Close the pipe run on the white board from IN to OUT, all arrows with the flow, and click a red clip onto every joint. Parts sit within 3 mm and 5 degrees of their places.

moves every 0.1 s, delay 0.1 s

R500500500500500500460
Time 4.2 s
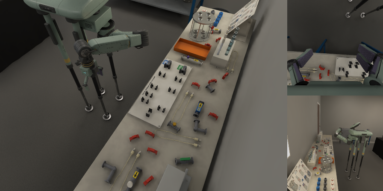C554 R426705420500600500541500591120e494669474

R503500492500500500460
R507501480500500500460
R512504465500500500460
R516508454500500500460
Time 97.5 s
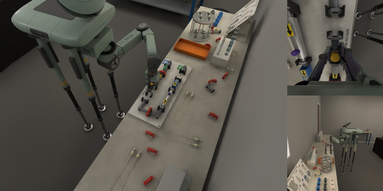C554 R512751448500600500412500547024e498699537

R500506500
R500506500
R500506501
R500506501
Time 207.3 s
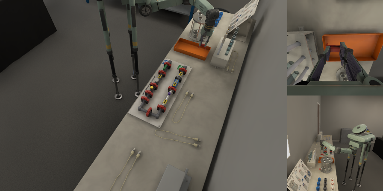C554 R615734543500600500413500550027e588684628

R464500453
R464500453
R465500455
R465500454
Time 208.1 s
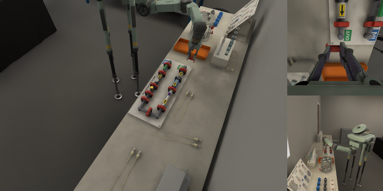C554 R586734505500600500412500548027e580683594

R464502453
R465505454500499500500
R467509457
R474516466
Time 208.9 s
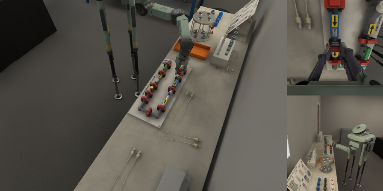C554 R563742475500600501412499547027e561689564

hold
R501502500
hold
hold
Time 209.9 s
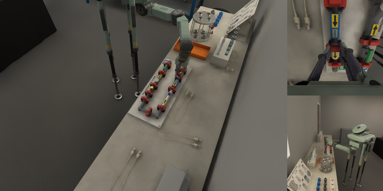C554 R564745475500600500412500547027e562690565

R500505500
R500506500
R500507500
R500506500
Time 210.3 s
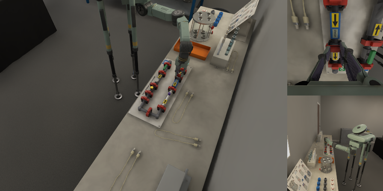C554 R564747475500600500412500547027e562691565

R500506500
R500506500
R500507500
R500506500
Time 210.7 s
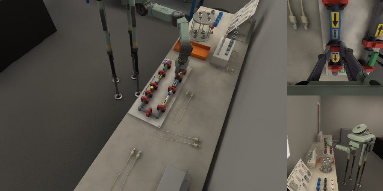C554 R564750475500600500412500547027e563692565

R500506500
R500506500
R500508500
R500511500
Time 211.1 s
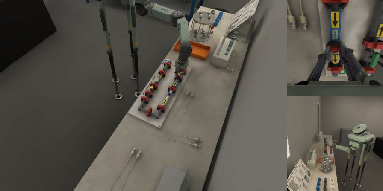C554 R564751475500600500412500547027e563693565

R500512500
hold
hold
R500506500501500500515
R500501500
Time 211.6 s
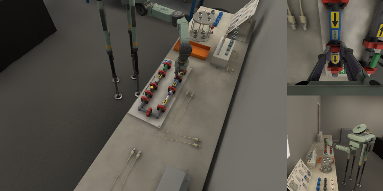C554 R564751475500600500412500547027e563693565

R500498500500500500500
R500496500
R500487500
R500476500500500500540
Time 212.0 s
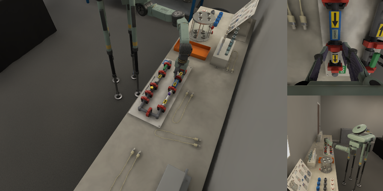C554 R564751475500600500412500547042e563693565

R500462500500500500540
R500452500500500500540
R500447500500500500538
R500449500
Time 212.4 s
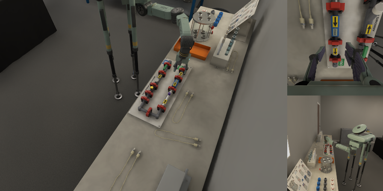C554 R564734475500600500412500547065e561687565

R499459500
R500473500
R500485500
R501493499
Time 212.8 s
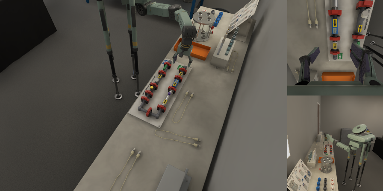C554 R564719475500600500412500547090e555679563

hold
R500500500
hold
hold
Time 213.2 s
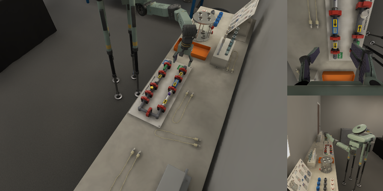C554 R564718475500600500412500547090e554678562

hold
hold
hold
hold
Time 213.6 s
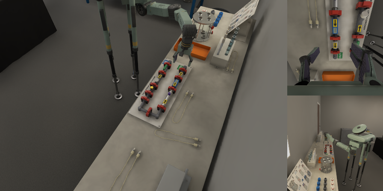C554 R564718475500600500412500547090e554678562

hold
hold
hold
hold
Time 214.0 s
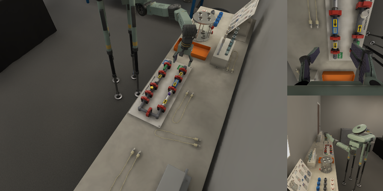C554 R564718475500600500412500547090e554678562

done
